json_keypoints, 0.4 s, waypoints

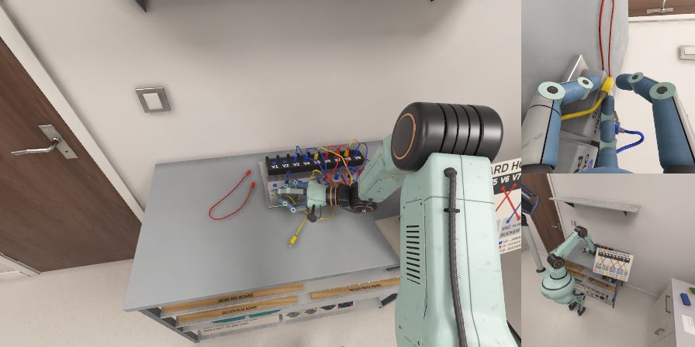R 504 84 918, 36 88 -31, 61 3 79, 22, tips 0 -19 147, 17 9 147, -17 9 147. Base. Camera 52 201 1523, 67 -7 -74, -10 -99 0
{"arm": {"points": [460.2, -21.5, 954.8, 490.9, 83.6, 901.4, 516.5, 84.7, 934.9], "thumb": [0.0, -18.9, 146.9], "index": [16.9, 9.4, 146.7], "middle": [-16.8, 9.0, 146.9]}, "base": [0.0, 0.0, 0.000]}

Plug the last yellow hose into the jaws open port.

{"arm": {"points": [461.7, -24.1, 948.2, 489.0, 84.2, 899.5, 513.7, 85.2, 933.9], "index": [16.8, 9.9, 147.3], "middle": [-16.3, 9.5, 147.1]}}
